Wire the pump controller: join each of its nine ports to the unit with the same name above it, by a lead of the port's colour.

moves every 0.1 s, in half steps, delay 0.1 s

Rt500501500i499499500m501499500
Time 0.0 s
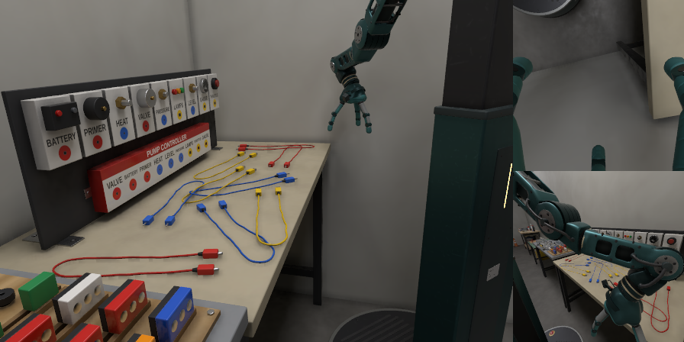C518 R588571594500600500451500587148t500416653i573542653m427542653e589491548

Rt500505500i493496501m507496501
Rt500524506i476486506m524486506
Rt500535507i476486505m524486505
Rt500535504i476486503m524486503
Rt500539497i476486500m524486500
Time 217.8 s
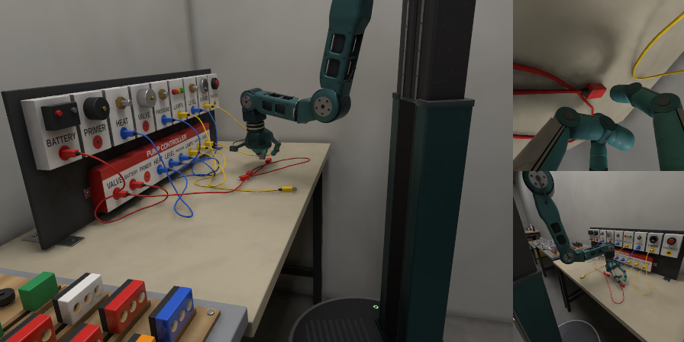C518 R505591567523571567522429567033t500527614i520512652m479512652e548537500

R500518500
R499508501
hold
R500500500
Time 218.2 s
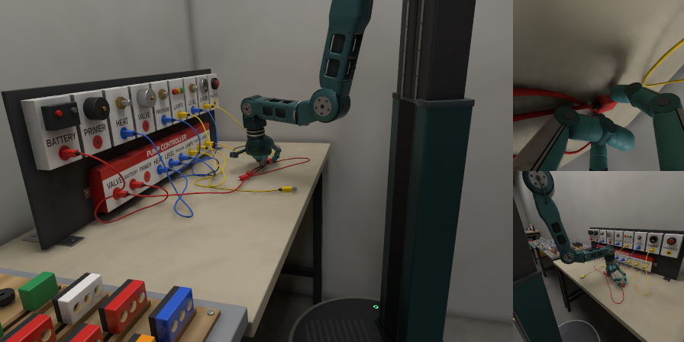C518 R504594567523571567523430567033t500527614i520512652m479512652e548536500

hold
Ri491495500m509495500
Ri483490493m517490493
Ri482490491m518490492
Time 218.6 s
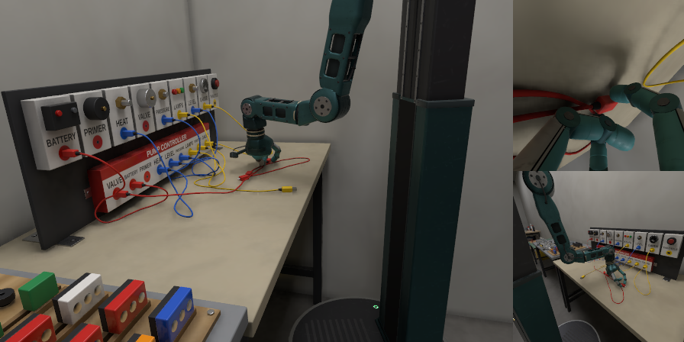C518 R505594567523571567523430567028t500527614i516509652m482510653e548536500

Ri481489487m520489488
Ri481489487
Ri481489487
Ri481489487m520489488
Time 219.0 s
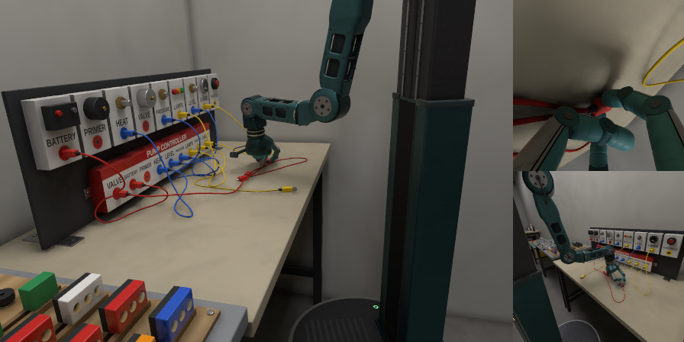C518 R505594567523571567523430567023t500527614i512507650m484509652e548537500

hold
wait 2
R500496500e501494499
R500484500e501480499
R500468500e501466499
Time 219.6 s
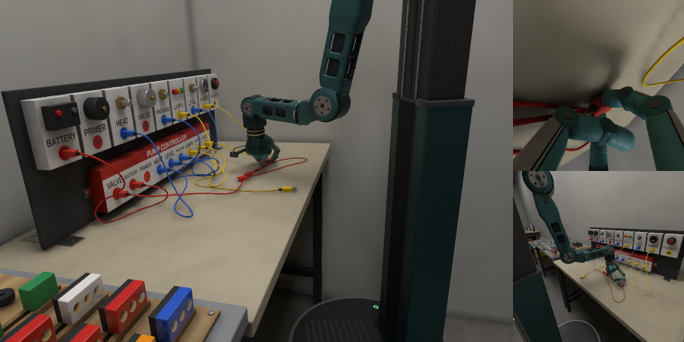C518 R505593567523571567523430567023t500527614i512507650m484509652e548535500

R500454500e501458499
R500446500e501456499
R500448500e501458499
R500458500e501460499
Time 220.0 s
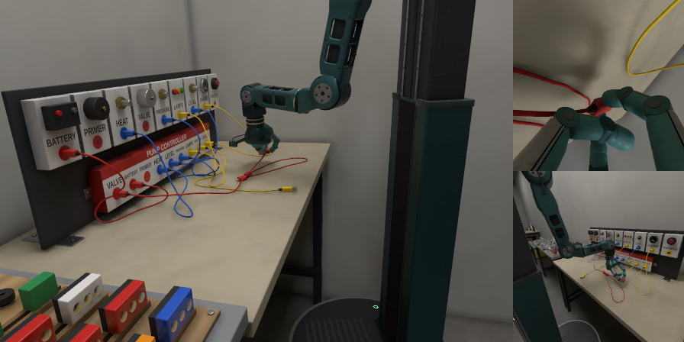C518 R505582567523571567523430567023t500527614i512507650m484509652e548526500

R500464500e501460499
R500472500e500458500
R500486500e500472500
hold
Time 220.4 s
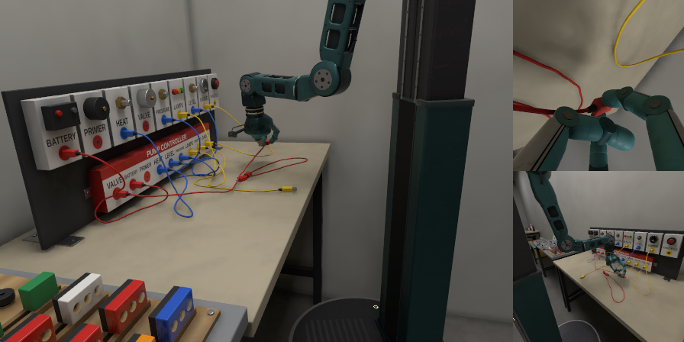C518 R505576567523571567523430567023t500527614i512507650m484509652e548518500

hold
hold
hold
hold
R493494487500492500500
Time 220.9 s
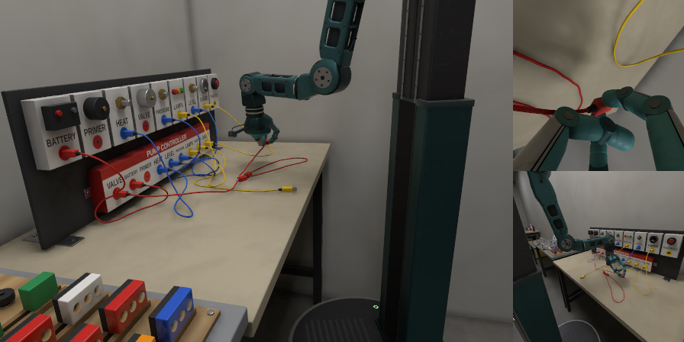C518 R505576567523571567523430567023t500527614i512507650m484509652e548518500

R485488472500482500500
R473480450500470500500
R464472430500458500500
R456466418501450501500
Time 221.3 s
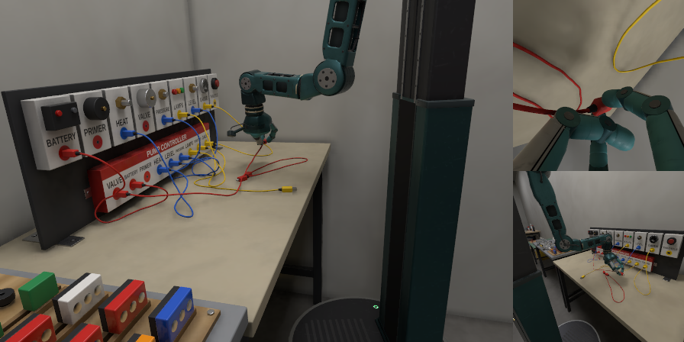C518 R500573559511571569512430570023t500527614i512507650m484509652e552519495

R452464414501448501500
R446464414500446500500
R441464417499446499500
R438464420500446500500
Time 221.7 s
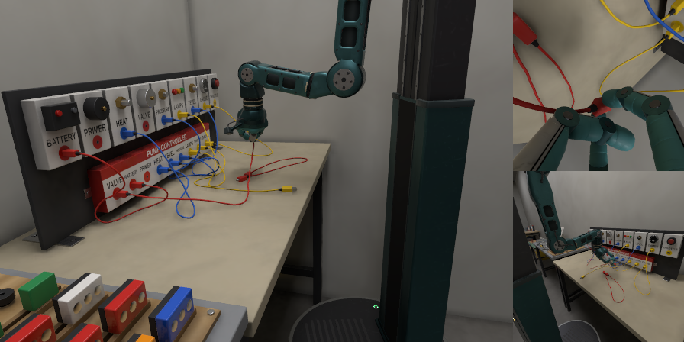C518 R488565541484571569484429569023t500527614i512507650m484509652e557519492

R437464421500446500500
R434464424500446500500
R428464427500448500500
R424466432500450500500
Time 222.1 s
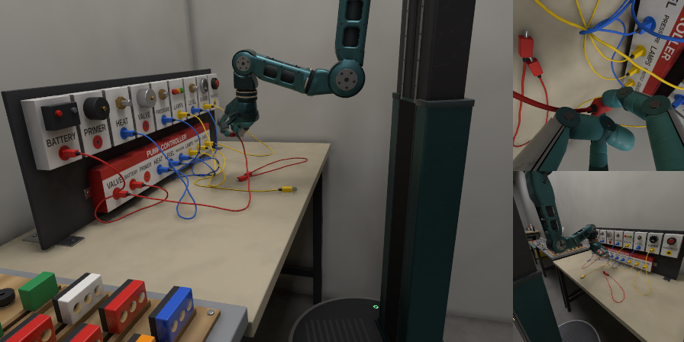C518 R474558524458570558459429557023t500527614i512507650m484509652e553519492

R423468436500450500500
R420468439500452500500
R415468442500452500500
R409470450499456499500
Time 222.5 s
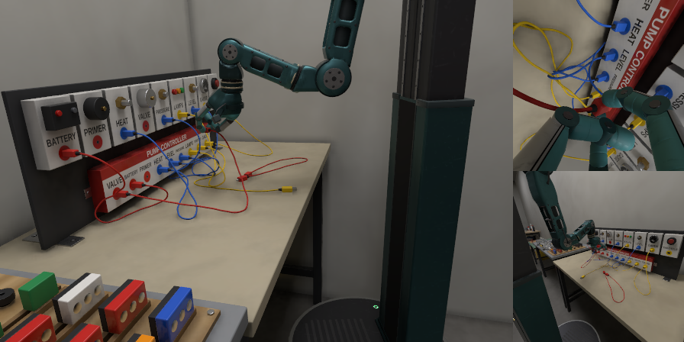C518 R456551509441570539441429538023t500527614i512507650m484509652e541517491

R407474462499462499500
R413482481499474501500
R423490497499484501500
R445494506
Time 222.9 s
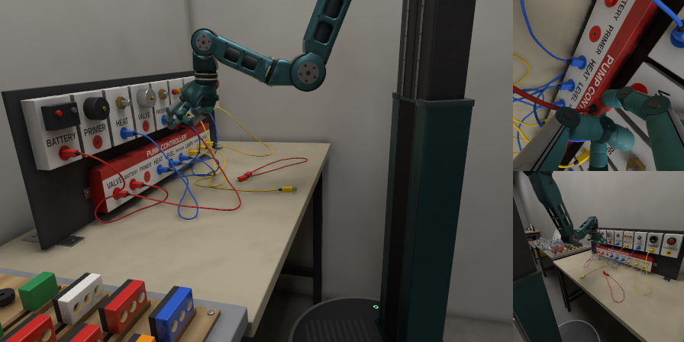C518 R437546502433571523433429523023t500527614i512507650m484509652e525512492

R465496508
R486500506
R497500503
hold
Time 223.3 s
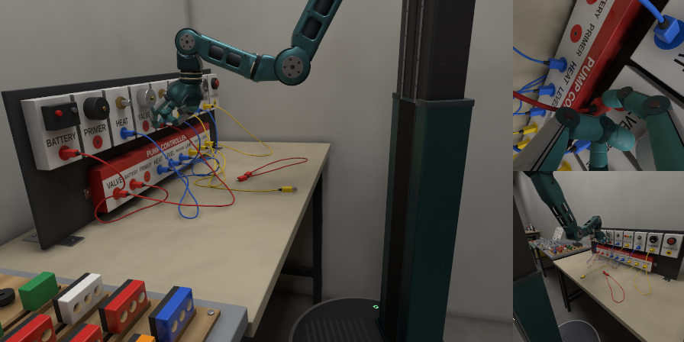C518 R431546503433571522433429522023t500527614i512507650m484509652e521510492

hold
R496498502
R492498503
R487500505501502499500
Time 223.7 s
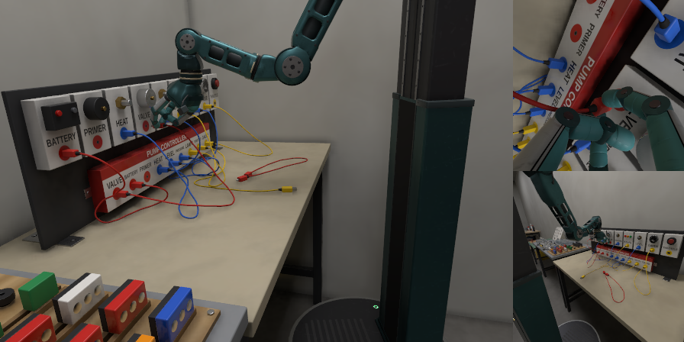C518 R430545503433571522433429522023t500527614i512507650m484509652e521510492

R485500505
R482500505500500500500
R483500506
R489500503
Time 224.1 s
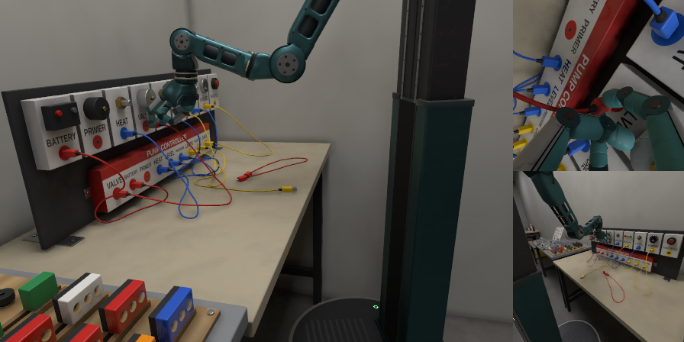C518 R427546504433571523433429522023t500527614i512507650m484509652e517508493

R490498502
hold
hold
hold
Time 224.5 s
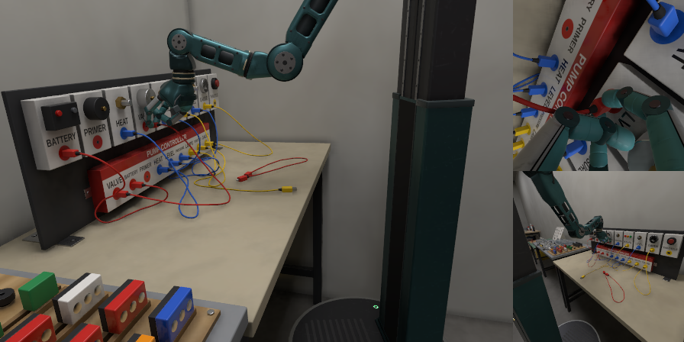C518 R426546505433571523433429523023t500527614i512507650m484509652e516508493

R492502500
R489504500
R482502502
R475502506
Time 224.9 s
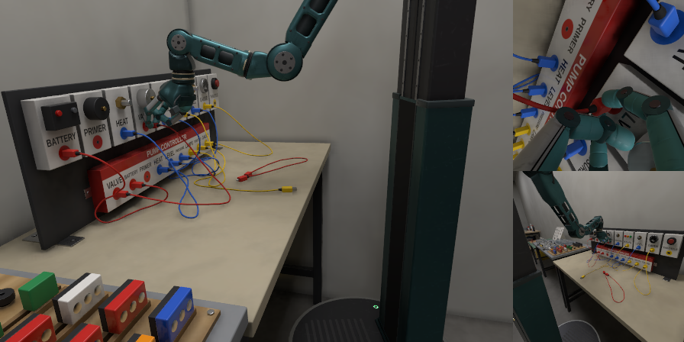C518 R425546505433571523433429523023t500527614i511507650m484509651e516507493

R468502508
R464500510
R471500508
hold
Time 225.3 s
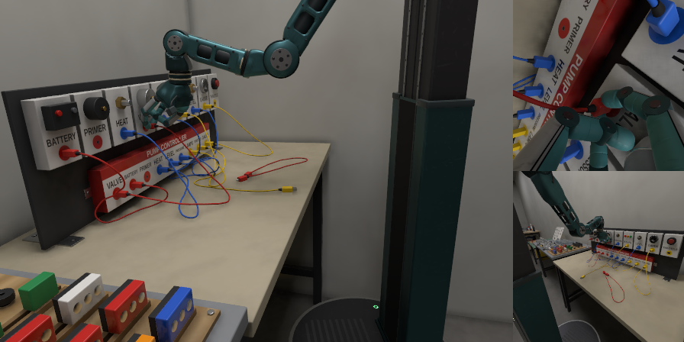C518 R424546505434572523432430523022t500527614i511507649m484509650e513506493

hold
R479498505
R489498503
R496500499
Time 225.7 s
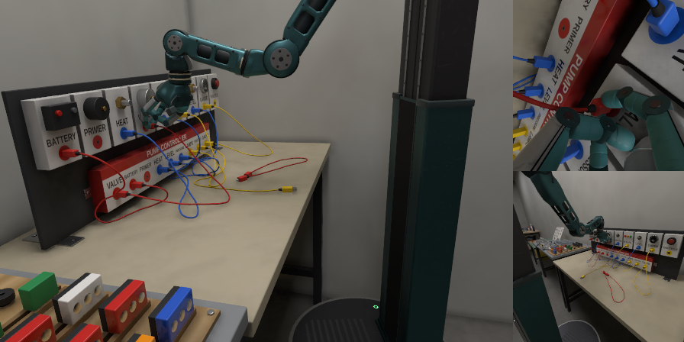C518 R424546505434571523432430523022t500527614i511507649m485509650e514506493

R501500499
R501498499
hold
hold
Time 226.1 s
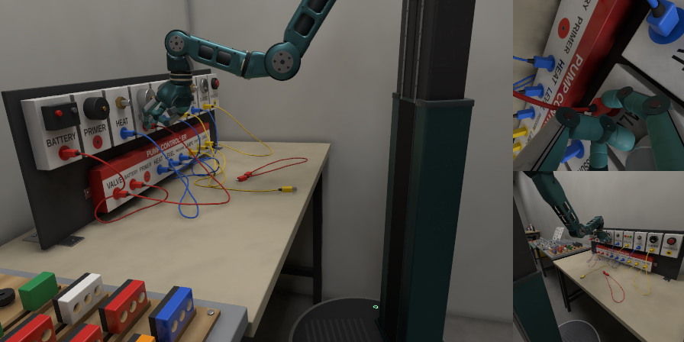C518 R424546505433571523433429523023t500527614i512507650m484509651e515507493

Ri498499497m502499498
Ri509505498m490506499
Ri509505498m490506498
Ri509505498m489506499
Ri507504501m498501501
